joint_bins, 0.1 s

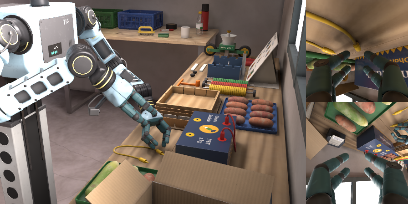R joints 21 57 -10 119 -107 71 84, 519 -231 287, 54 46 -71, -65 76 0, 32, tips 18 -24 131, 19 24 131, -19 24 131, -19 -24 131. L joints 12 35 -46 106 -148 40 91, 474 47 45, 52 -53 -67, 72 69 0, 27, tips 19 22 131, 19 -22 131, -19 -22 131, -19 22 131. Torso joints 766. Base. Camera 801 -989 635, -30 88 -37, 95 32 0

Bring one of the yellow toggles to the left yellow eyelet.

128 128 128 128 128 128 128 73 128 128 128 128 128 128 128 128 128 128 128 128 129 127 128 126 128 127 127 64 128 128 128 128 128 128 128 128 128 128 128 128 128 128 128 128
